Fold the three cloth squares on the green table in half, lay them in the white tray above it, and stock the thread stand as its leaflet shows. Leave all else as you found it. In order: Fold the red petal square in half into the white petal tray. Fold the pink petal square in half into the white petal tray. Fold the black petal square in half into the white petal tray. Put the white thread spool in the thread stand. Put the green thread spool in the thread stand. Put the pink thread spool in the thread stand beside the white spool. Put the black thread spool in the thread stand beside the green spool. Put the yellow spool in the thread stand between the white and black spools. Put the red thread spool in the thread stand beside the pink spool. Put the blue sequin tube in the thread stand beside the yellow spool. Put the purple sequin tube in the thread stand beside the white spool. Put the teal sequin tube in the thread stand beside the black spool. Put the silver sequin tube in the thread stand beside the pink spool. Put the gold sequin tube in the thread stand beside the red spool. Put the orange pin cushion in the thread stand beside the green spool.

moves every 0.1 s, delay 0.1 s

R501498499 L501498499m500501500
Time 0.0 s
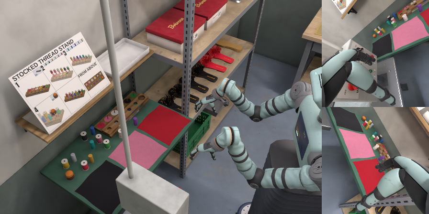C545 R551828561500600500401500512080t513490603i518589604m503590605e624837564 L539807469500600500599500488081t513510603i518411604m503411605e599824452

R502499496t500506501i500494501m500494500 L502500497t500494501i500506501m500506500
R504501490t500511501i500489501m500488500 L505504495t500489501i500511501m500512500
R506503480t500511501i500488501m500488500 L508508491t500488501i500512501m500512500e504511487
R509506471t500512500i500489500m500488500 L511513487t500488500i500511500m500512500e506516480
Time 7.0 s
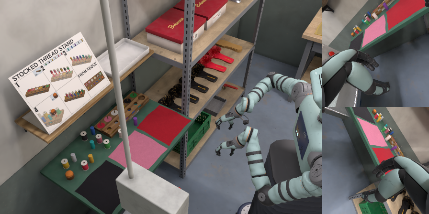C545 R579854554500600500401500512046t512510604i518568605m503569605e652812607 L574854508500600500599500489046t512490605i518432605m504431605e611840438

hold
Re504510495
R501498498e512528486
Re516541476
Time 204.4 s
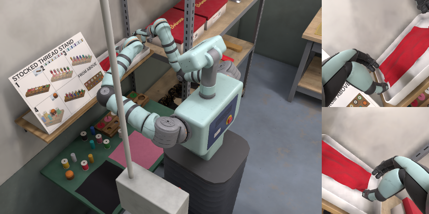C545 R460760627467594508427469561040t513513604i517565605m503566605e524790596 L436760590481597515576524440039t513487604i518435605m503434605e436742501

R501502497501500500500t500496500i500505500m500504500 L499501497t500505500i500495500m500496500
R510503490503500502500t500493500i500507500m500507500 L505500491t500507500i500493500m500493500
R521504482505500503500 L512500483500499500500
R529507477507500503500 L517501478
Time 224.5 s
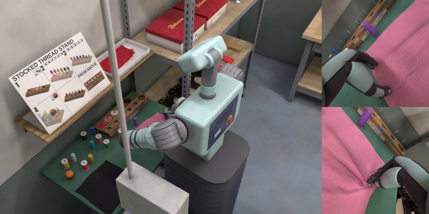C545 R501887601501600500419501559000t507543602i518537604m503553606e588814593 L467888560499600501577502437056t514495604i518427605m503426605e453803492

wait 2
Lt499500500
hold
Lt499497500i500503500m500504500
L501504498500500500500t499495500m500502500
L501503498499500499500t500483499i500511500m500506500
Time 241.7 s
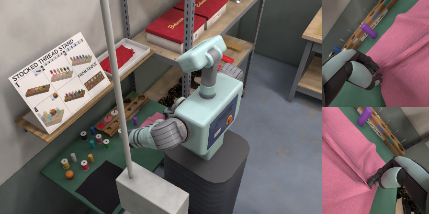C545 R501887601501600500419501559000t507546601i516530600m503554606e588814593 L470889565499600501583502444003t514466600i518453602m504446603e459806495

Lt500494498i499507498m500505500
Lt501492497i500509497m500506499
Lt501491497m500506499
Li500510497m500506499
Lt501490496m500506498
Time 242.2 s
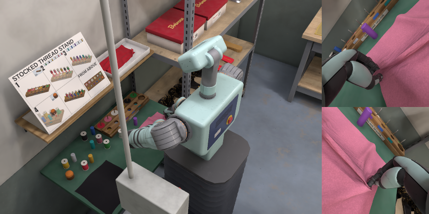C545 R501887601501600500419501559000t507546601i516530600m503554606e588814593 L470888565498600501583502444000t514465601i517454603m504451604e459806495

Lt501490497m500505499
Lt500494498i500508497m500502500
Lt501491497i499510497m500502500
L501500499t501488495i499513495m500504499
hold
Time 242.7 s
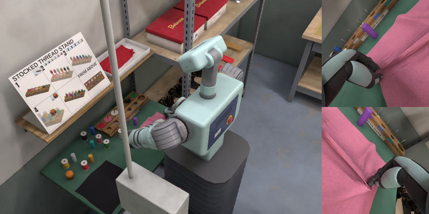C545 R501887601501600500419501559000t507546601i516530600m503554606e588814593 L470888564499600501583502444000t514465602i517454604m503456603e459806495

L501500498t501486494i499513494m501504498
hold
Li500514494
Lm500504498
Rt509519490i499492495m501488495
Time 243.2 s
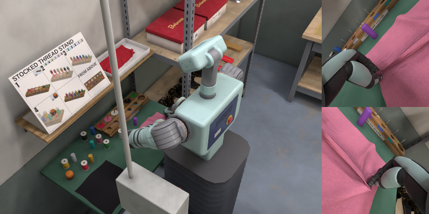C545 R501887601501600500419501559000t507546601i516530600m503554606e588814593 L470888564499600501583502444000t513465602i515454604m504457604e459806495

R500498499t508518491m501489495 L501498499
R500496499t508517492i499493496 L501496499
R500495500t508516492i499493496 L501494499e496496502
R501494500m500490496 L500492499500501500500
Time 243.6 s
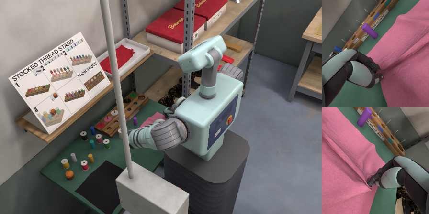C545 R501886601501600500419501559000t507546601i517532601m503554606e588814593 L470888564499600501583502444000t514465602i518455605m504458603e458805495

R500493499t508515493 L500490499t501485494
R500492498 L500489498
R500491499i499492495 L501489498500501500500i498514494
R500490500501500501500t508514493 L501487499m500503499
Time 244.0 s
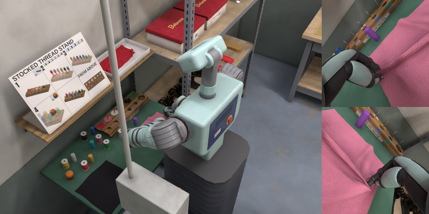C545 R501884601501600500419501559000t507546602i517533602m503554606e589813594 L470884564499600501582501443000t514465602i518454605m504458603e456804495

R499486500 L501484499501500501500
R500482500i499493496 L501482498501500501500i500515494m500504499
R500480500501500501500 L502481498e492493499
R499480500 L501480498500501501500t502484493e492492500
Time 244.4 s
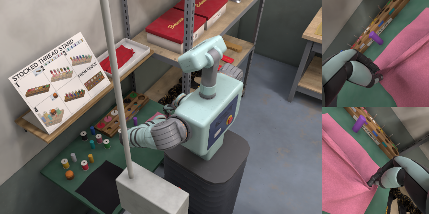C545 R501878602500600501419499559000t508546601i517532601m503554606e590812595 L471878564498600502582503443000t513465603i517455605m503459603e453802494

R499480500501500501500 L501479498t501483493i498515493e493493499
R499479500501500501500 L502480498m501504498e494494498
R499479500501500501500 L502480498501500501500e494495499
R500480500501500501500 L501480499i495514494
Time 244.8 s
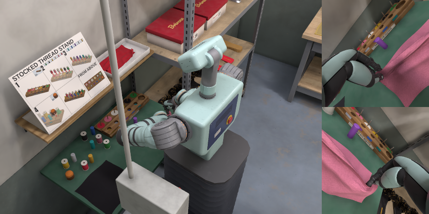C545 R500870602498600502419497559000t508546601i517533602m503554606e592810597 L471869564497600502581503442000t514465603i521457605m503459604e450799493

R499479500501500502500 L501479499501501501500
R498477501 L500477499
R498476501501500502500e501491508 L500477500501501502500t503483492i498515493
R498475502502500502500 L499475501
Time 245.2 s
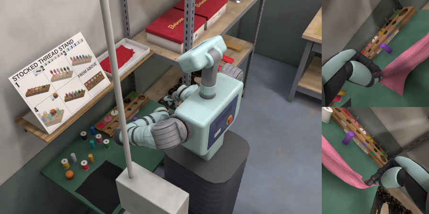C545 R499861603496600503419495559000t508546601i517533602m503554606e593807599 L472860564496600503581505441000t512465603i517456605m504459604e447797492

R497473503502500502500 L498474502502500502500e494490502
R496472503502500502500 L497472503502501503500e493489503
R495472503502500502500 L496472503502501503500e494489503
R494472504502500502500 L495472503
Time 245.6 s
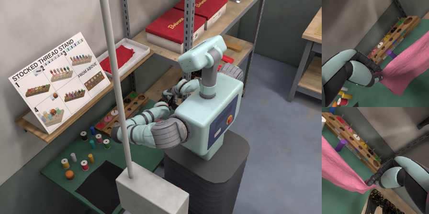C545 R498848605492600506420490559000t508546601i517533602m503554606e593803603 L470848565492599506579510440000t513465603i520457605m504459604e443791493

R493470505501500502500 L494471504501500502500
R493470505501500502500 L493470504501500502500
R493470504502500502500 L493470504502500502500
R493471504502500502500 L494472504502500502500e494486504
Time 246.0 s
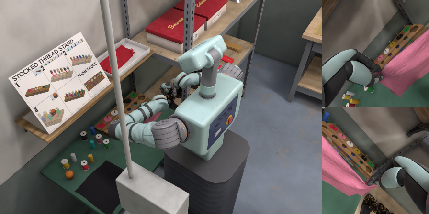C545 R495837607490599508420487558000t508546601i517533602m503554606e591800606 L468837568490599508579513440000t513465603i520457605m504459604e442788494

R493472504501500502500 L494473504501500502500
R494476504501500502500 L494476504501500502500
R495482502 L496482502
R498489500 L498489500
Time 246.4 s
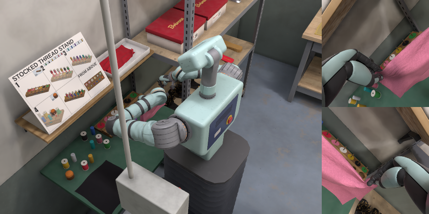C545 R492826610487599510420484558000t508546601i517533602m503554606e588797609 L465826570487599510579517440000t513465603i520457605m504459604e439783495

R499494499
L500497499
L501498499
R501499499
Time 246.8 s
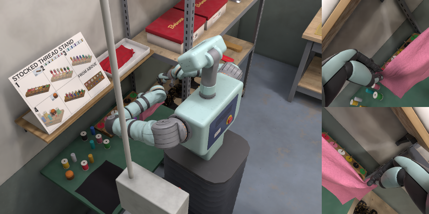C545 R491823610487599510420483558000t508546601i517533602m503554606e587796610 L464823571487599510579517440000t513465603i520457605m504459604e439781496

hold
hold
hold
hold
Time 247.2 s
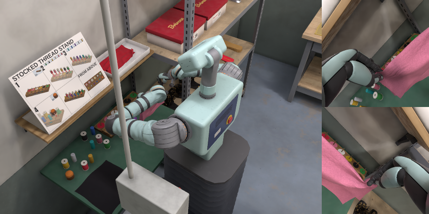C545 R491823611487599510420483558000t508546601i517533602m503554606e587796610 L464823571486599510579517440000t513465603i520457605m504459604e439782496

R499498498e498520486
Re496538471
Re493542464
Re490540461
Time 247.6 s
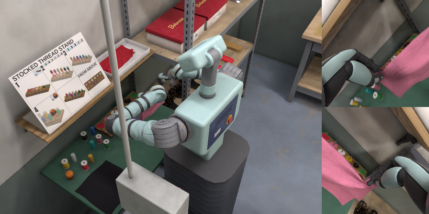C545 R491823611486599510420483558000t508546601i517533602m503554606e586804604 L464823571486599510579517440000t513465603i520457605m504459604e439781496

R501499499501500500500e485537458
Re481533455
Re477529454
Re474523453
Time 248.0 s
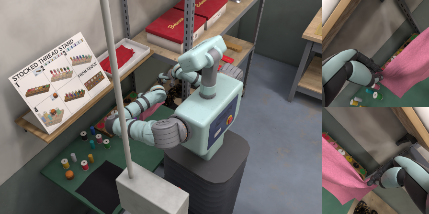C545 R491823611486599510420483558000t508546601i517533602m503554606e580820586 L464823571486599510579517440000t513465603i520457605m504459604e439782496

Re479515464
hold
hold
hold
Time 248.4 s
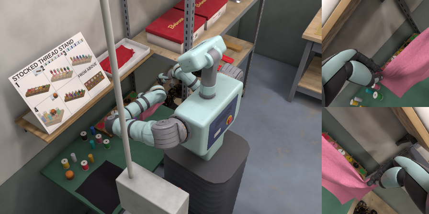C545 R491823610486599510420483558000t508546601i517533602m503554606e572827572 L464823570487599510579517440000t513465603i520457605m504459604e439782496

hold
hold
Re493503490
Re486505480
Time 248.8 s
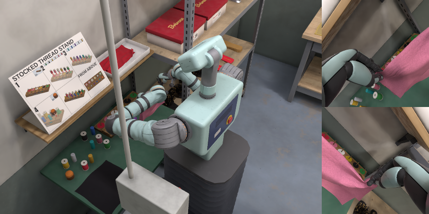C545 R491823611486599510420483558000t508546601i517533602m503554606e572827572 L464823571486599510579517440000t513465603i520457605m504459604e439782496

Re486504480
hold
hold
hold
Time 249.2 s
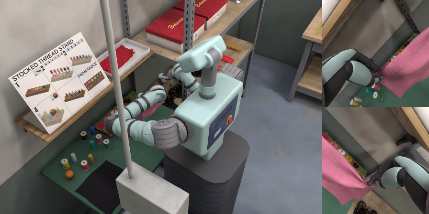C545 R491823610486599510420483558000t508546601i517533602m503554606e567828565 L464823570487599510579517440000t513465603i520457605m504459604e439781496

hold
R499494500 L498494500501500501500
R496488501501500501500e497497513 L495488502
R491479504502500503500e497493526 L492479504502500502500
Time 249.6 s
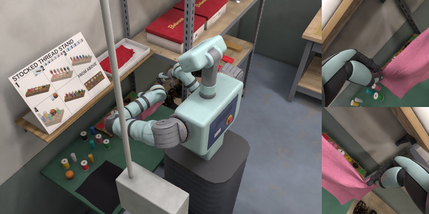C545 R491822611486598510420483558000t508546601i517533602m503554606e566828566 L464822571486598511578518441000t513465603i520457605m504459604e439781496

R488472507502500503500e493488533 L489472507502500503500
R486467508502500504500e485487528 L487468508502500504500
R486466508503500504500 L486466509503500504500
R487465507503500504500 L487465507503500504500
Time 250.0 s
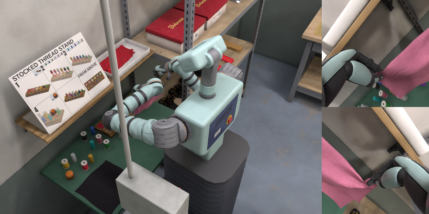C545 R485810615481597514421477557000t508546601i517533602m503554606e563824577 L458810575481597514577523441000t513465603i520457605m504459604e437775497

R489463505503500505500 L489464505503500504500
R492463503503500505500 L492463503504499505500e496480503
R496462502503500505500 L496462502504500505500e497480503
R498461501503500506500 L498461501504500505500e498480503
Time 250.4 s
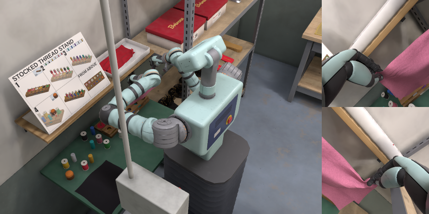C545 R480795618475595518423469556000t508546601i517533602m503554606e553819583 L454794578475595519576531443000t513465603i520457605m504459604e435767498

R498460500503500506500 L499461500504500505500
R498461500503500506500 L499462500503500505500
R498461500503500506500 L498461500503500505500
R498461500502500505500 L498461500504500505500
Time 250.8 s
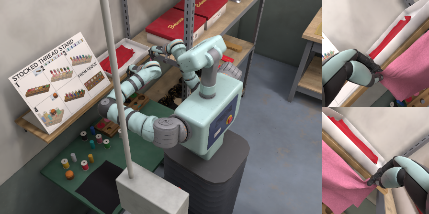C545 R479778619467592522426460554000t508546601i517533602m503554606e544813588 L453777579468592524573540445000t513465603i520457605m504459604e435758499

R498462500502500505500 L498462500504500505500
R497463500503501505500t507513494 L497463500503500505500
R497464501503501505500 L496465501503500504500
R496466502502500505500 L495466502503500504500
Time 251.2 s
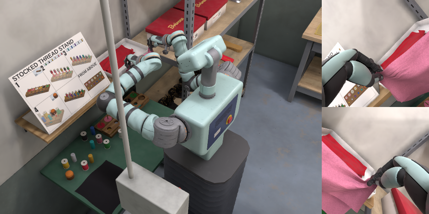C545 R477762620460588525430453553000t508546601i517533602m503554606e534804592 L451761580462588529570547447000t513465603i520457605m504459604e435750500

R495467502501500505500 L495467502503500504500
R494467503501500504500 L495467502503500504500
R495469503502500504500 L494470502503499503500
R497481500 L497481501
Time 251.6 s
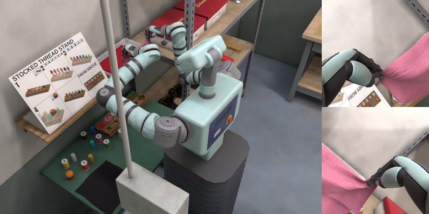C545 R474747622455585527433448552000t508546601i517533602m503554606e527794595 L448747582458585532568553449000t513465603i520457605m504459604e435743501

R500493498 L500493499500500501500
R501498498
hold
hold
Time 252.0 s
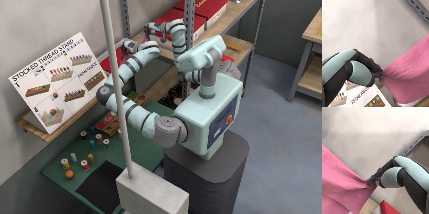C545 R474745622453584528434446552000t508546601i517533602m503554606e525791596 L447744582457584532567554449000t513465603i520457605m504459604e436740501

R496490502500500502500 L496490502501500501500
R490482505 L490482505502500502500
R486485508500501502500 L485485508
R483491510 L483492509
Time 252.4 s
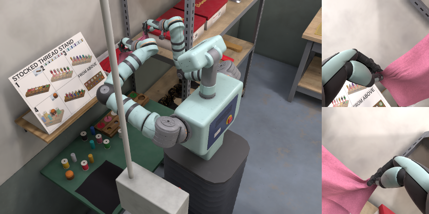C545 R471740624452583527435445552000t508546601i517533602m503554606e524788598 L444740584455583534566556450000t513465603i520457605m504459604e436739501

R482495511500500501500 L482496510
R483498510 L483498510
R485501509 L485501509
R487504507499500500500 L487504507500500500500
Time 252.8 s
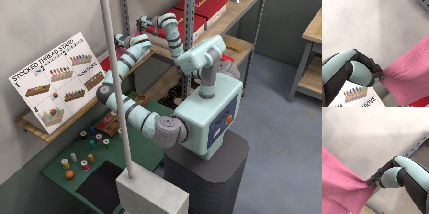C545 R463739629451583527435445552000t508546601i517533602m503554606e524784600 L436739589455583533566556450000t513465603i520457605m504459604e436739501

R489505506 L488506506
R490505505 L489506505500500499500
R492504503 L493504504
R495502502500500500500 L496502502
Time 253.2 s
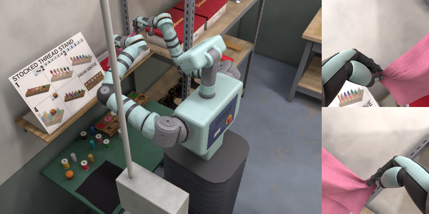C545 R458742633452583526435446553000t508546601i517533602m503554606e525784601 L431742593456584533567555450000t513465603i520457605m504459604e436740501

R499500500
L500499498
hold
hold
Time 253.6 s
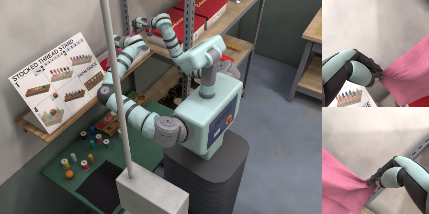C545 R457743634452583526435446553000t508546601i517533602m503554606e525784601 L430743594456584533567555450000t513465603i520457605m504459604e436741502

hold
hold
hold
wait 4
Re497500497
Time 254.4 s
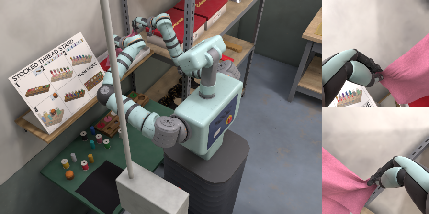C545 R457743633452583526435446553000t508546601i517533602m503554606e525784601 L430743594456584533567555450000t513465603i520457605m504459604e436741501

Re492501492
hold
hold
hold
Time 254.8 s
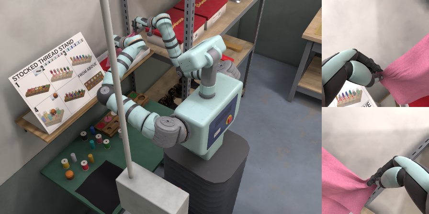C545 R457743633452584526435446553000t508546601i517533602m503554606e523785599 L430743594456584533567555450000t513465603i520457605m504459604e436741501

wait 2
R500499499 L502500498
R499501499 L504501497
R498503499 L506503496
R498505500 L508504495e499499498
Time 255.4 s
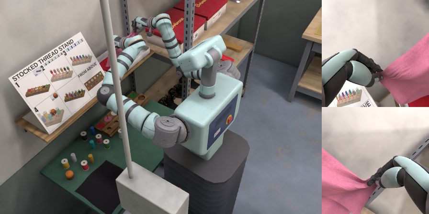C545 R456744634452583526435446553000t508546601i517533602m503554606e523785599 L431743593456584533567555450000t513465603i520457605m504459604e436741501

R497507500 L508506495e499500499
R495507501 L507506496e499505500
R494506502 L506506497
R494508502 L505509497
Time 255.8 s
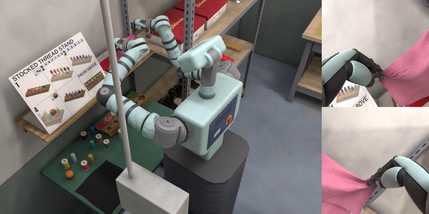C545 R455747635452583526435446553000t508546601i517533602m503554606e524787599 L434746592456584533567555450000t513465603i520457605m504459604e436742501

R496508502 L504509497
R498508500 L503509498
R500509499 L501509498
R501508498 L500509499
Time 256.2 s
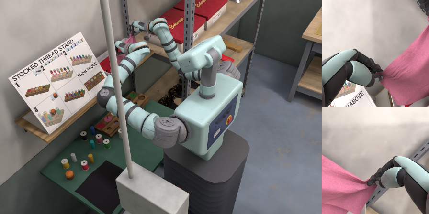C545 R452751636452584526435446553000t508546601i517533602m503554606e526789599 L435751592456584533567555450000t513465603i520457605m504459604e435745501

R502507497 L497506500
R503507498 L494504502
R502505498 L492503503
R502504498 L491501504
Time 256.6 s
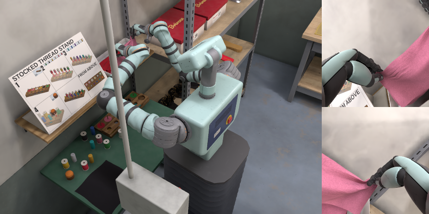C545 R453755636452583526435446553000t508546601i517533602m503554606e528792598 L434754592456584533567555450000t513465603i520457605m504459604e435747501

R503504498 L490501504
R503504498 L490501504
R502504498500500499500 L491502504
R501504499 L492503504
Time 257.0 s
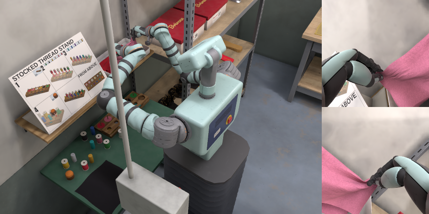C545 R454758635452583526435446553000t508546601i517533602m503554606e529794598 L429756595456584533567555450000t513465603i520457605m504459604e435747501

R500504499 L492504504500501499500
R500503499 L493505503
R500501498 L496502501500500500500
R501499498
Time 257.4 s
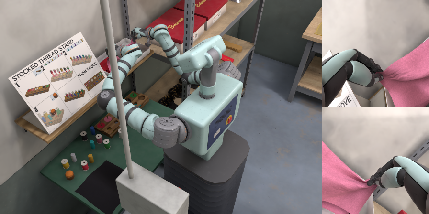C545 R454760636452584526435446553000t508546601i517533602m503554606e530796597 L426758597457584533567554449000t513465603i520457605m504459604e435748501

hold
hold
hold
hold
